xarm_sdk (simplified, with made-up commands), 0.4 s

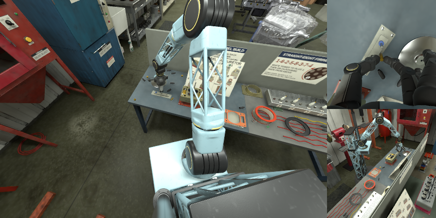R 708 63 869, 5 0 -100, 100 0 5, 7, tips 0 -16 176, 30 112 166, 0 14 178, -30 111 168. Base. Camera 9 188 1613, 54 -12 -83, -22 -98 0
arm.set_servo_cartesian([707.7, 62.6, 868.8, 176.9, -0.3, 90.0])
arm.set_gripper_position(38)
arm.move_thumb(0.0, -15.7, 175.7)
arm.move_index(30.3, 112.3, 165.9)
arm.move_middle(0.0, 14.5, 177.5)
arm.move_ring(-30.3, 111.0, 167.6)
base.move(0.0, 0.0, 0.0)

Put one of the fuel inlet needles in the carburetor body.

arm.set_servo_cartesian([707.4, 60.8, 885.6, 177.0, -0.3, 89.0])
arm.set_gripper_position(0)
arm.move_thumb(0.0, -7.9, 172.7)
arm.move_index(30.3, 101.7, 172.6)
arm.move_middle(0.0, 2.7, 172.7)
arm.move_ring(-30.3, 98.3, 175.3)
base.move(0.1, 0.0, 0.0)
